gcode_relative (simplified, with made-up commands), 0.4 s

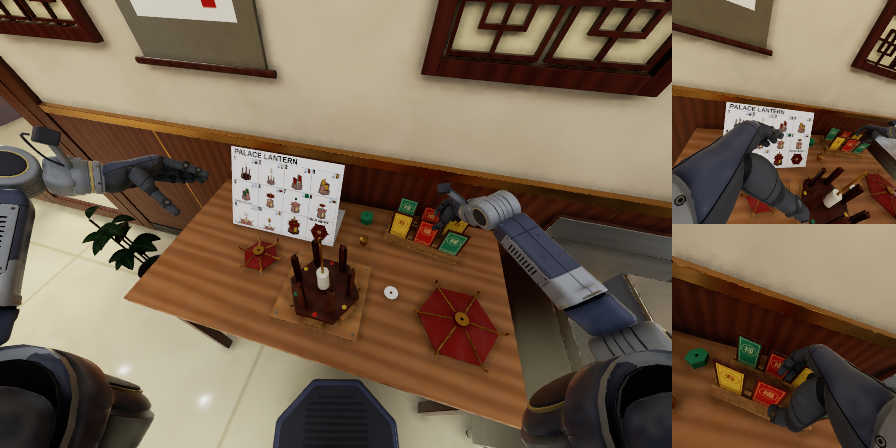R 587 -311 183, 14 27 -95, 90 -44 0, 45, tips 15 17 124, 24 77 126, 6 76 125, -10 40 66, -21 39 60. L 489 323 389, -11 -78 -62, -99 14 0, 96, tips 15 12 123, 21 -106 124, 4 -106 125, -13 -107 122, -28 -104 102. Base. Camera 110 1 738, 64 0 -77, 1 -100 0

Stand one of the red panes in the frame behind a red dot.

T1 G91 G1 X16.2 Y2.8 Z-20.3 A0.0 B0.0 C1.5 S19.3
T1 M100 (thumb) -1.0 12.6 0.0
T1 M100 (index) 0.0 -13.0 -1.0
T1 M100 (middle) 0.0 -12.4 0.1
